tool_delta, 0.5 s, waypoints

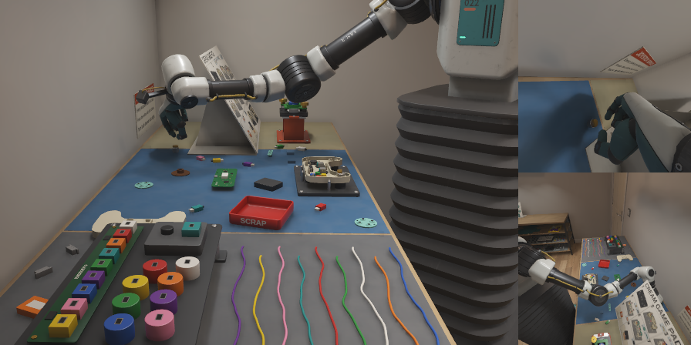R -224 334 1322, 23 96 15, -57 1 82, 10, tips 17 29 106, 17 65 108, 6 43 74, -10 41 66, -21 39 60. Base. Camera 372, 0 31 95, 100 0 0

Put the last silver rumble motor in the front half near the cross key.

R499507508500500503502t500498500i499501500m500500500l500500500 B500500500
